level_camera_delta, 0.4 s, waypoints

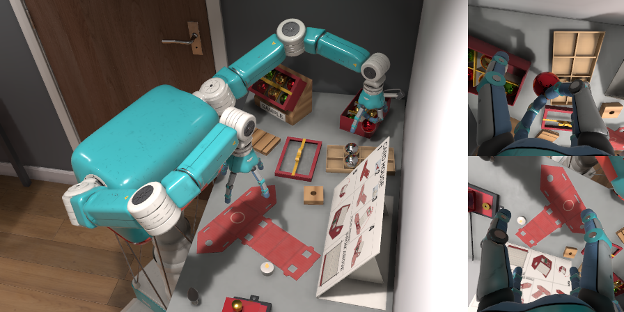R -72 1074 986, 0 100 0, 63 0 78, 126, tips 0 -73 123, 72 0 123, 0 72 123, -72 0 123. L 339 1214 1362, 0 100 0, 59 0 -81, 3, tips 0 8 111, 75 0 122, 0 -8 111, -76 0 122. Base. Camera 1341, -7 70 71, 100 9 0

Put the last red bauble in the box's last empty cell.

R500500500500500500500 L510505580500550500497t500497497i501500500m500506495r500500500 B500500500
